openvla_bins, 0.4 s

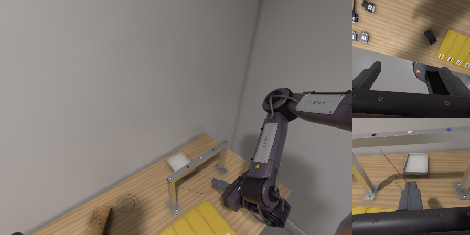R 152 251 613, -59 -4 81, 75 -39 53, 0. L -204 264 209, 4 84 55, 68 -43 60, 110. Base. Camera 671, -4 -84 -55

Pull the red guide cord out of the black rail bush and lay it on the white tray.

123 132 128 106 126 156 0 128 128 128 128 128 128 255 128 128 128
